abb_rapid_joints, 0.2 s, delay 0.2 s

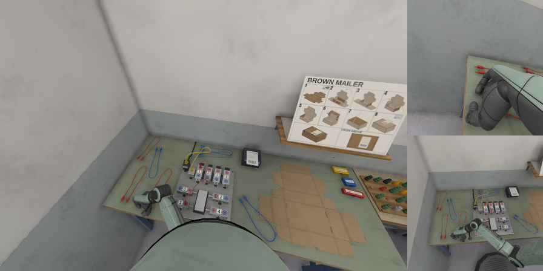R joints -39 -1 97 32 -68 -22, 337 388 3, -31 15 -94, 45 89 0, 14, tips 22 33 129, 23 79 130, 8 52 89, -13 48 80. Torso joints 771. Base. Head 7 46. Camera 110 10 893, 69 8 -72, 11 -99 0
MoveAbsJ [-39.1,-1.3,96.6,32.3,-68.5,-22.2], vmax, fine, tool0;
g_MoveTo 13.6;
Set_thumb [22.3,33.0,128.7];
Set_index [23.1,79.0,130.3];
Set_middle [8.3,52.4,89.3];
Set_ring [-13.5,48.2,79.6];
Set_torso [771.3];
Set_base [0.0,0.0,0.0];
Set_head [6.6,45.9];

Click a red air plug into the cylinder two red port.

MoveAbsJ [-35.5,0.3,94.1,33.9,-69.7,-26.0], vmax, fine, tool0;
g_MoveTo 13.4;
Set_thumb [22.2,32.7,128.3];
Set_index [22.7,79.4,130.3];
Set_middle [8.3,52.5,88.8];
Set_ring [-13.5,48.1,79.7];
Set_base [-0.1,0.0,0.0];
